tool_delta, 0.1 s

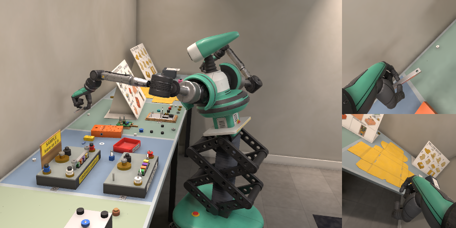R 284 501 2384, 0 100 0, -94 1 33, 16, tips 17 25 107, 17 68 108, 6 43 74, -10 40 66, -22 39 60. L -417 553 1606, -1 100 0, 94 1 -35, 1, tips 18 -34 106, 19 -57 108, 7 -44 63, -10 -42 57, -22 -41 51. Base. Camera 663, 2 33 95, 100 -5 0

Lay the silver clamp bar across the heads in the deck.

R500500500500500500501t500499501i500500500m500500500r500501499l500501500 L500500500500500500499t501494498i501506496m500500500r500501500l500500500 B499501502
